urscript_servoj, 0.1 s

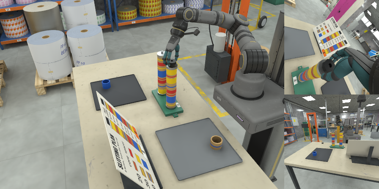R joints 116 78 114 115 -54 72 -23, 361 -190 1072, 0 0 -100, 89 45 0, 49, tips 13 9 105, 18 70 106, 3 70 106. Torso joints 570. Base. Camera 824 749 1646, -25 -77 -59, -94 35 -5
servoj([2.0239, 1.3591, 1.9954, 1.9998, -0.9411, 1.2599, -0.3954])
rq_move(101)
set_thumb([0.013, 0.009, 0.105])
set_index([0.018, 0.070, 0.106])
set_middle([0.003, 0.070, 0.106])
set_torso([0.570])
set_base([0.000, 0.000, 0.0000])

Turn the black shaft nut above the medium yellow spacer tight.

servoj([1.7803, 1.4460, 1.9829, 1.7269, -0.8148, 1.6053, -0.9482])
rq_move(110)
set_thumb([0.013, 0.012, 0.105])
set_index([0.018, 0.068, 0.106])
set_middle([0.003, 0.067, 0.106])
set_torso([0.569])
set_base([0.000, 0.000, -0.0001])
